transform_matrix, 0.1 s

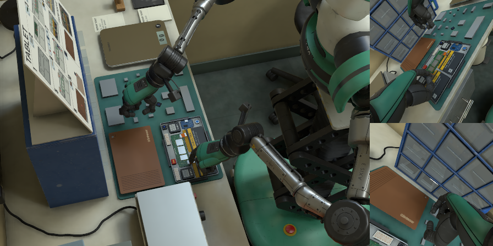R 573 -44 61, 0 0 -100, 100 9 0, 9, tips 17 29 106, 18 64 108, 6 43 74, -10 41 66, -22 40 59. L 388 137 28, -13 4 -99, -93 33 14, 0, tips 32 -78 94, 29 -110 121, 5 -41 64, -10 -38 59, -22 -37 55. Base. Camera 604 914 1370, -10 -57 -82, -99 15 1
right matrix: -0.091 0.996 0.000 0.573 0.996 0.091 0.003 -0.044 0.003 0.001 -1.000 0.061; gripper: 0.009; thumb: 0.017 0.029 0.106; index: 0.018 0.064 0.108; middle: 0.006 0.043 0.074; ring: -0.010 0.041 0.066; little: -0.022 0.040 0.059
left matrix: -0.334 -0.934 -0.128 0.388 -0.943 0.331 0.043 0.137 0.002 0.135 -0.991 0.028; gripper: 0.000; thumb: 0.032 -0.078 0.094; index: 0.029 -0.110 0.121; middle: 0.005 -0.041 0.064; ring: -0.010 -0.038 0.059; little: -0.022 -0.037 0.055
base: 0.000 0.000 0.000

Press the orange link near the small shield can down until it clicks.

right thumb: 0.017 0.030 0.106; index: 0.017 0.064 0.108; middle: 0.006 0.044 0.074; little: -0.021 0.040 0.059
left matrix: -0.342 -0.930 -0.136 0.388 -0.940 0.339 0.044 0.138 0.006 0.143 -0.990 0.034; index: 0.029 -0.111 0.121; ring: -0.010 -0.037 0.059; little: -0.021 -0.037 0.055
